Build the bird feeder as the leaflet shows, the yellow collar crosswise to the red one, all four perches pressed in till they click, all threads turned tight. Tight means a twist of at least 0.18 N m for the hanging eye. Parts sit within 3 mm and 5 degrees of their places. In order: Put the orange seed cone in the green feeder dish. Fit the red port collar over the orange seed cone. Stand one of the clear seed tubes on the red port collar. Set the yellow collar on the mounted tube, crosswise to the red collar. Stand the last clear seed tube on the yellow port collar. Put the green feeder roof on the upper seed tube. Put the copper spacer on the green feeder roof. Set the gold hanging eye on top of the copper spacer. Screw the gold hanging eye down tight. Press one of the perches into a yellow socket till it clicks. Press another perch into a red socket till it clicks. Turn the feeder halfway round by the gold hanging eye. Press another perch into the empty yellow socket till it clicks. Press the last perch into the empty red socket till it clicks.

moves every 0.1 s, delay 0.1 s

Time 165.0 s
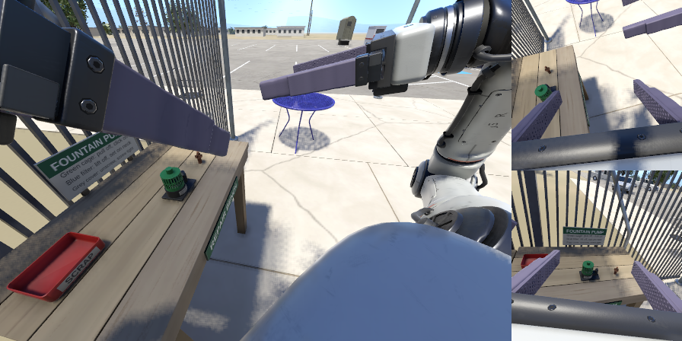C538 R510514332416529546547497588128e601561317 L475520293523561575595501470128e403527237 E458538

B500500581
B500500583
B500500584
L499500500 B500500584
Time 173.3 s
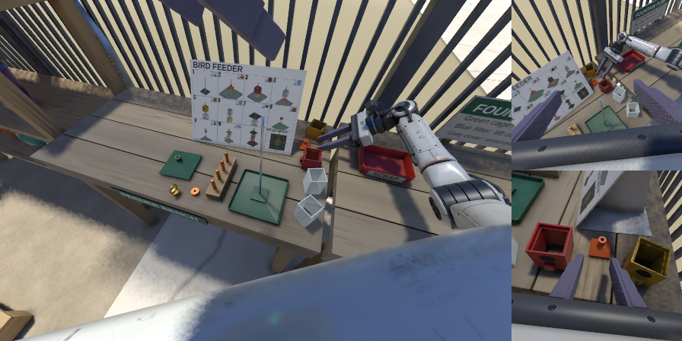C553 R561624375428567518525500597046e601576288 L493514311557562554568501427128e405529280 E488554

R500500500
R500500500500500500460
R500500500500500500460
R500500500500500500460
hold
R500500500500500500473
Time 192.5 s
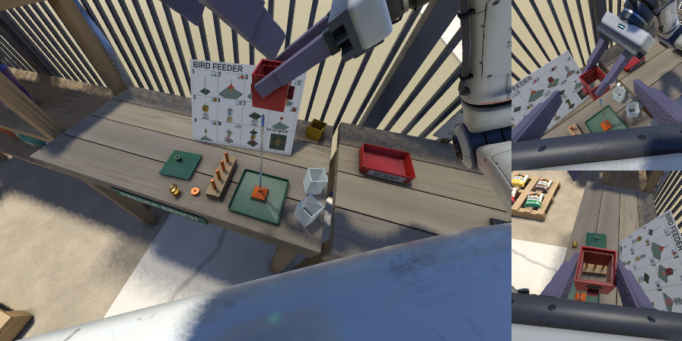C553 R502538327429567521528499596060e599550304 L493514311557562554568501427128e405529280 E488554

R494536491
R498544497
R500548500
R500549500
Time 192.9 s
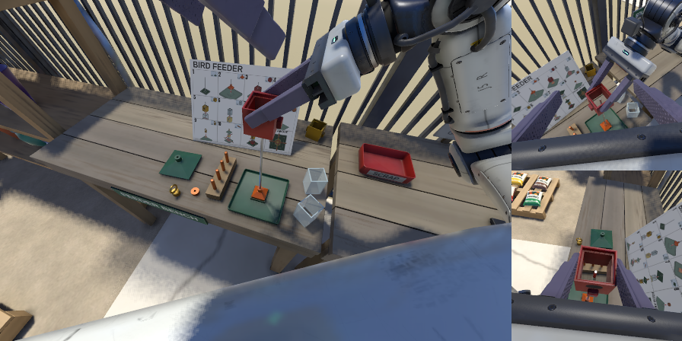C553 R499552323429567522529500596060e602557300 L493514311557562554568501427128e405529280 E488554

R500549500
R501549500
R501549500
R500549500
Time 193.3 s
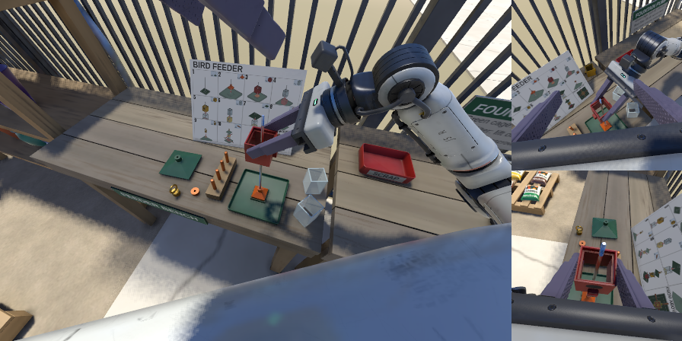C553 R499574323429567522529500596060e609567289 L493514311557562554568501427128e405529280 E488554

R500549500
R501549500
R501548500
R500546500
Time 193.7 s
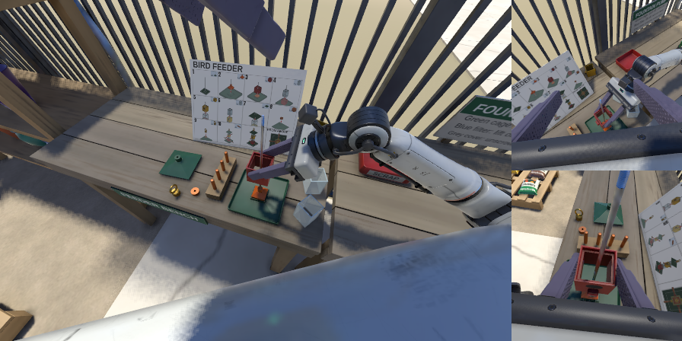C553 R499596323429567522529500596060e612574279 L493514311557562554568501427128e405529280 E488554

R500540500
R500533500
R500523500
R501514500
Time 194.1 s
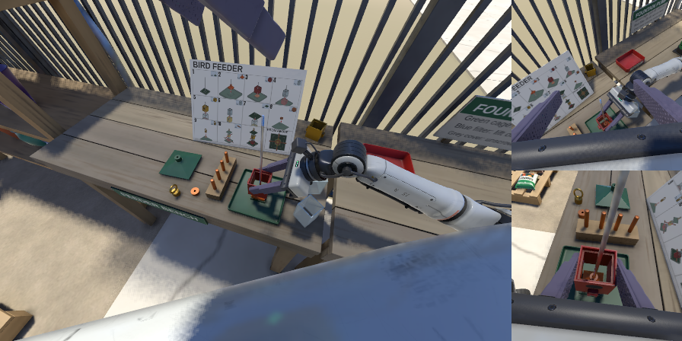C553 R499612323429567522529500596060e613579273 L493514311557562554568501427128e405529280 E488554

R501507499
hold
hold
hold
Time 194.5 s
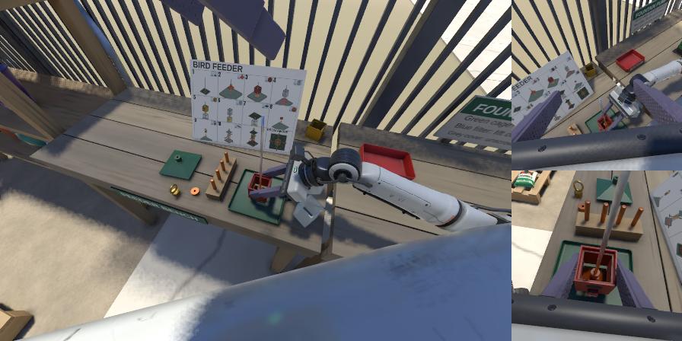C553 R499618323429567522529500596060e613580271 L493514311557562554568501427128e405529280 E488554

R500500500
R500502500
R500505501
R500506500
R500505500
R500505500
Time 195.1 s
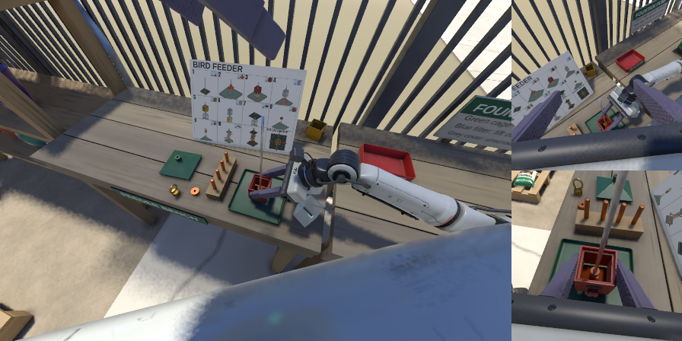C553 R499619323429567522529500596060e612580271 L493514311557562554568501427128e405529280 E488554

R500505500
R500505500
R500505500
R500505500
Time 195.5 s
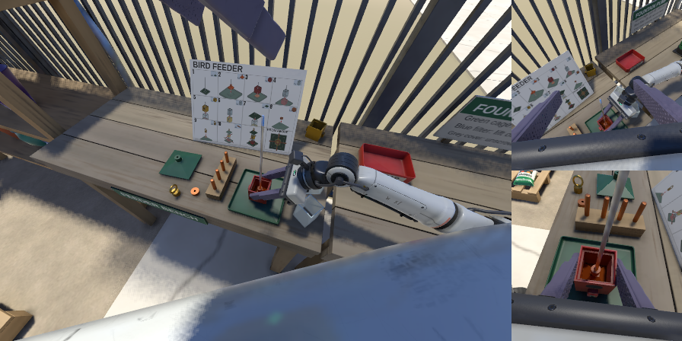C553 R499621323429567522529500596060e612581270 L493514311557562554568501427128e405529280 E488554

R500504500
hold
hold
R500500500
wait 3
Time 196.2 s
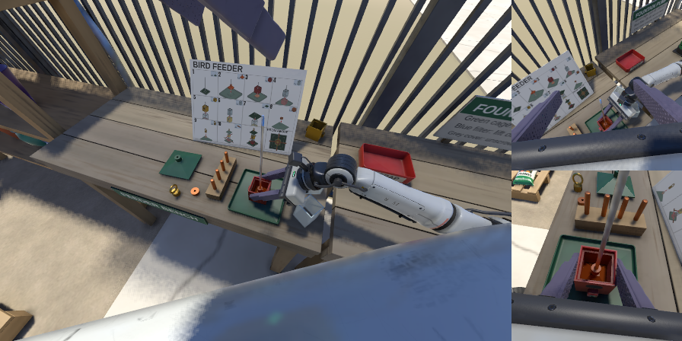C553 R499623323429567522529500596060e612581270 L493514311557562554568501427128e405529280 E488554

R500500500500500500529
hold
hold
hold
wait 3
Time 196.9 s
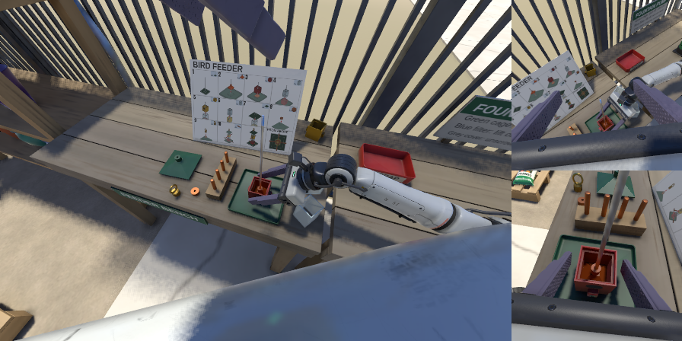C553 R499623323429567522529500596089e612581270 L493514311557562554568501427128e405529280 E488554

hold
R503499499
R506497498
R510492496
R515486496
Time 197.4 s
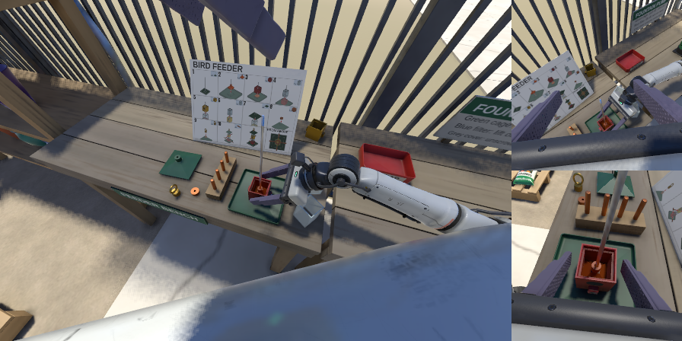C553 R501622322429567522529500596089e613580270 L493514311557561554568501427128e405529280 E488554

R521480496499499499500
R525476497499498499490
R529474500498497498500
R533474503497496497500
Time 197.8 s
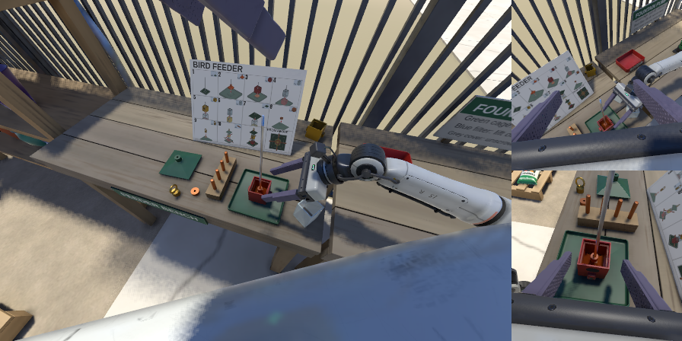C553 R511613321430568520527500596089e621570268 L493514311557561554568501427128e405529280 E488554

R538477507496493497500
R542482510496491497500
R544490512497490498500
R545497512498490500500
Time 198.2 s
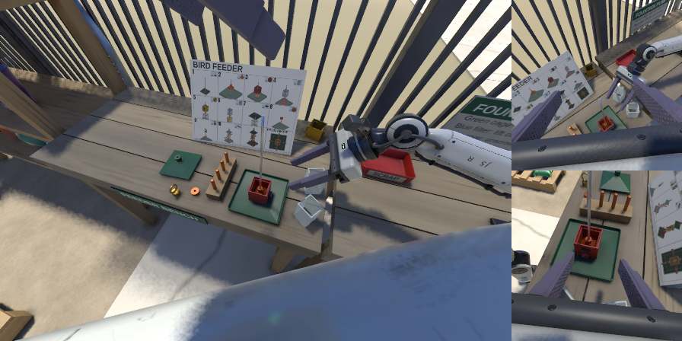C553 R528603325432572509517504598079e629555268 L493514311557561554568501427128e405529280 E488554

R545505510500490502500
R544511509502491502500
R538514507503493502500
R530513504503494501500
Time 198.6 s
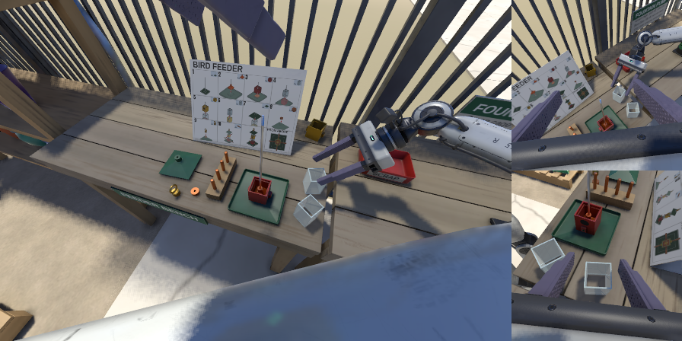C553 R545605329429571500504504600079e632549265 L493514311557561554568501427128e405529280 E488554

R521510502503496501500
R513507501502498500500
R506504500501499500500
hold
